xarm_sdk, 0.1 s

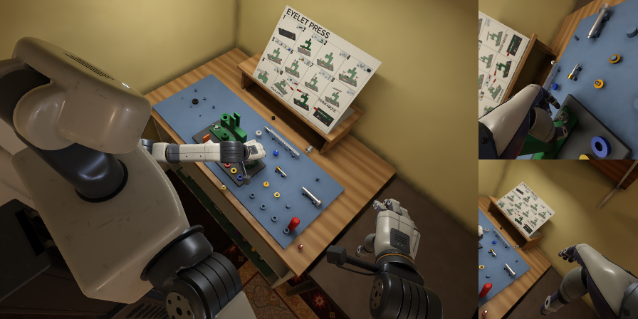R 419 -361 400, 32 12 -94, 88 32 35, 96, tips 15 -12 123, 21 106 124, 4 106 125, -13 107 122, -28 104 102. L 505 63 59, 14 25 -96, -95 32 -5, 23, tips 15 -21 124, 15 -73 125, 6 -43 73, -10 -40 65, -21 -38 57. Base. Camera 71 -275 961, 38 36 -86, 74 -67 5
right.set_servo_cartesian([419.3, -361.0, 399.8, 159.8, -0.2, 110.2])
right.set_gripper_position(850)
right.move_thumb(15.0, -12.1, 123.0)
right.move_index(21.1, 105.7, 124.2)
right.move_middle(4.0, 106.4, 125.3)
right.move_ring(-12.5, 106.8, 121.6)
right.move_little(-28.1, 104.4, 102.2)
left.set_servo_cartesian([505.4, 62.6, 58.8, -176.8, 16.4, -107.7])
left.set_gripper_position(201)
left.move_thumb(15.1, -20.5, 124.2)
left.move_index(15.0, -73.3, 125.3)
left.move_middle(6.3, -43.2, 73.0)
left.move_ring(-10.0, -40.5, 65.1)
left.move_little(-21.2, -38.0, 57.4)
base.move(0.0, 0.0, 0.0)

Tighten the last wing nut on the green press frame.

right.move_thumb(14.9, -12.0, 123.1)
right.move_index(21.1, 105.6, 124.3)
right.move_middle(3.9, 106.3, 125.3)
right.move_ring(-12.6, 106.7, 121.6)
right.move_little(-28.1, 104.3, 102.2)
left.set_servo_cartesian([503.8, 58.5, 62.3, -175.3, 13.2, -98.5])
left.move_thumb(15.3, -20.5, 124.2)
left.move_index(14.9, -72.9, 125.3)
left.move_middle(6.3, -43.5, 73.9)
left.move_ring(-10.0, -40.5, 65.8)
left.move_little(-21.0, -38.3, 57.8)
base.move(0.0, 0.2, 0.0)
